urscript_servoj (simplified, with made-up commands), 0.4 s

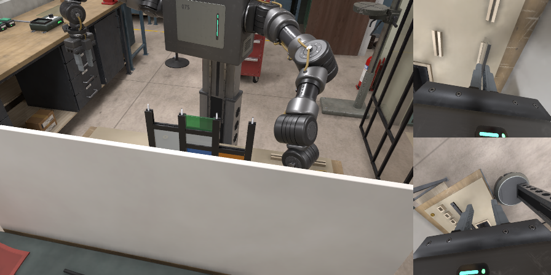R joints 130 57 -124 128 -78 17 67, 410 -380 1185, 1 0 -100, -100 1 -1, 41. L joints 93 41 -126 52 -63 22 30, 599 528 998, 0 0 -100, 97 25 0, 6. Torso joints 884. Base. Camera 1230 564 1722, -71 -34 -62, -44 90 1
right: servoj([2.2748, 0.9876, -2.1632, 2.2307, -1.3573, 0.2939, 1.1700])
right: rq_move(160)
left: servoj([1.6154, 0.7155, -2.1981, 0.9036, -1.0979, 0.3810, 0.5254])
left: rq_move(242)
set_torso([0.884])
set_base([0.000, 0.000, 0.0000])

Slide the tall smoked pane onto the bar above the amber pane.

right: servoj([2.2754, 0.9890, -2.1635, 2.2318, -1.3575, 0.2934, 1.1698])
left: servoj([1.6788, 0.7322, -2.1932, 0.9432, -1.1534, 0.3770, 0.5216])
left: rq_move(255)
set_base([0.000, 0.000, -0.0001])
